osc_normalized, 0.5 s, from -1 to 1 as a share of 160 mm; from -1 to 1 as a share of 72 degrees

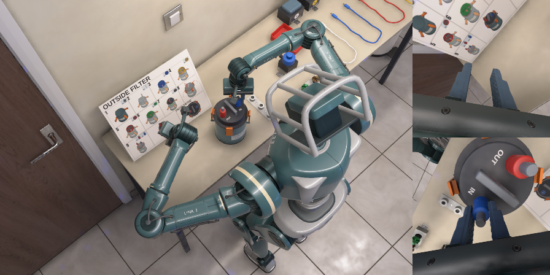R 400 -47 213, -1 0 -100, 66 75 0, 22. L 434 263 263, 54 5 -84, -76 -41 -51, 30. Base. Camera -220 553 1655, 36 -25 -90, -65 -76 -5

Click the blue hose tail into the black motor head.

[-0.004, 0.002, -0.092, 0.000, 0.000, 0.000, 1.00, 0.000, 0.000, 0.000, 0.000, 0.000, 0.000, 0.46, 0.000, 0.000, 0.000]
